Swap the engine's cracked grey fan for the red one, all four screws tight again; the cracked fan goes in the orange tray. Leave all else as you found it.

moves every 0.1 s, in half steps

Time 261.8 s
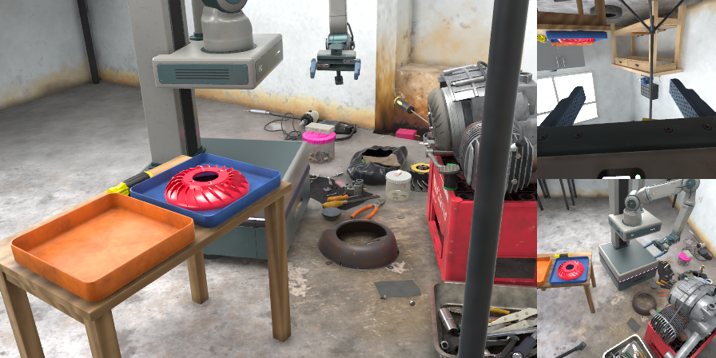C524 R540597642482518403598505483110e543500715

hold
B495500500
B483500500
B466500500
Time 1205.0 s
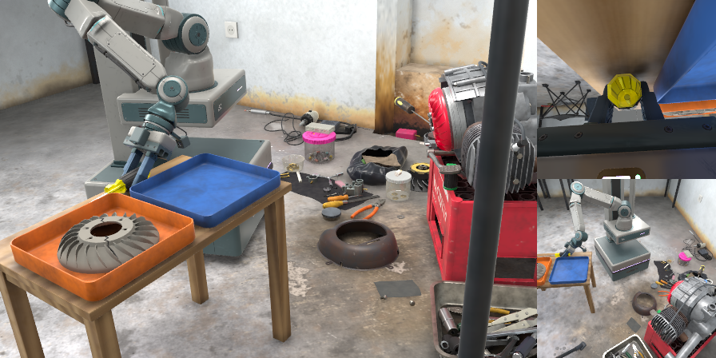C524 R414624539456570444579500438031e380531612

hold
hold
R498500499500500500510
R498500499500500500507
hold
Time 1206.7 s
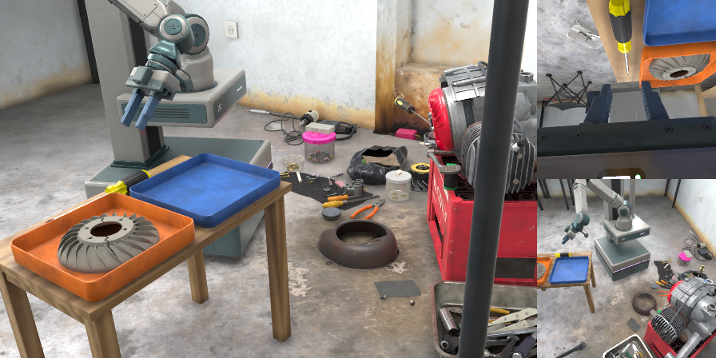C524 R419592546456571445579500438038e384508626

hold
hold
hold
hold
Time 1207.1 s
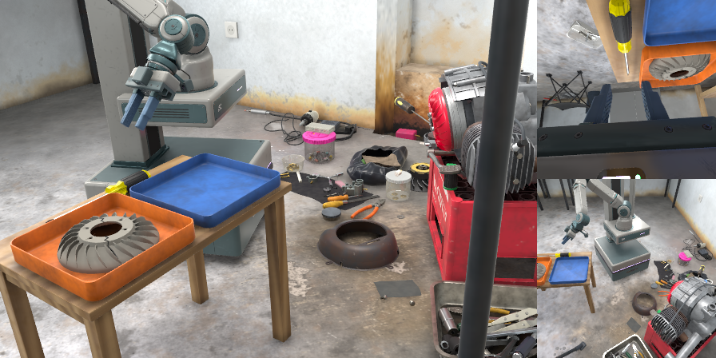C524 R419592546456571445579500438038e384508626

hold
hold
hold
hold
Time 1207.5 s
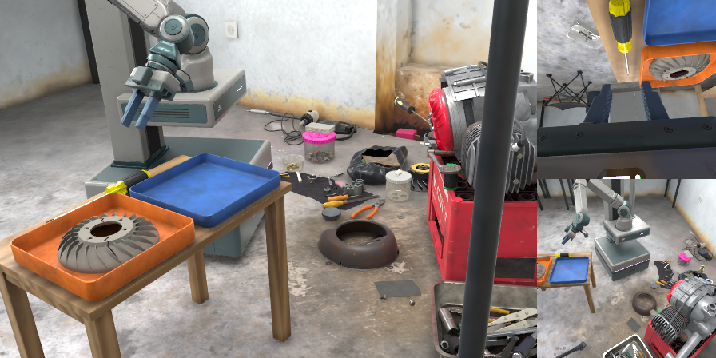C524 R419592546456571445579500438038e384508626

done
